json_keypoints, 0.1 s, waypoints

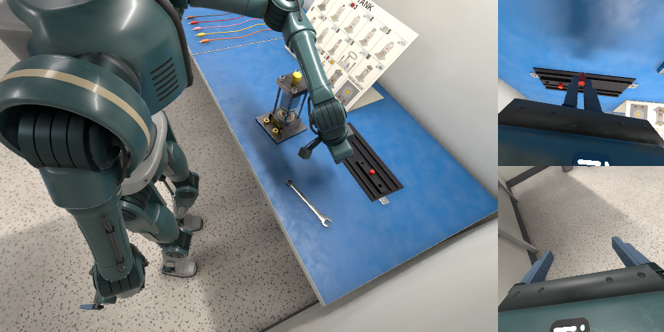R -183 -311 573, -82 -1 -57, -1 100 0, 110. L 561 -6 973, 47 13 -88, -27 96 0, 12. Base. Camera 260 -448 1568, 6 55 -84, 100 2 9
{"right": {"points": [-84.9, -309.6, 641.8, -182.4, -375.8, 573.0, -183.9, -245.8, 572.8]}, "left": {"points": [504.8, -21.2, 1077.7, 556.3, 9.5, 972.6, 564.9, -21.0, 972.6]}, "base": [0.0, 0.0, 0.000]}

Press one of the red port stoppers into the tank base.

{"right": {"points": [-84.6, -309.7, 641.5, -182.3, -375.9, 573.0, -183.8, -245.9, 572.9]}, "left": {"points": [451.4, -20.7, 1090.5, 500.8, 10.8, 984.8, 509.8, -14.9, 984.9]}}
